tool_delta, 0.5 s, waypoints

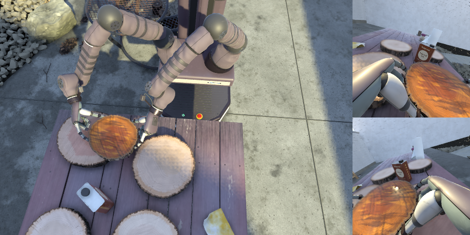R -391 1036 430, 70 63 -33, -41 -1 -91, 81, tips 9 -21 138, 9 114 137, 6 36 72, -9 34 64, -23 33 57. L -210 1039 401, -75 64 -15, -19 1 98, 82, tips 6 21 138, 10 -116 138, 7 -36 72, -9 -34 64, -22 -33 57. Camera 1151, 0 91 42, 100 0 0

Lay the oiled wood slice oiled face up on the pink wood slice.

R421520432497501503485t506506503i506484504m500500500r500500500l500500501 L564542599494502506485t509493503i506516505m500500500r500500500l500500500
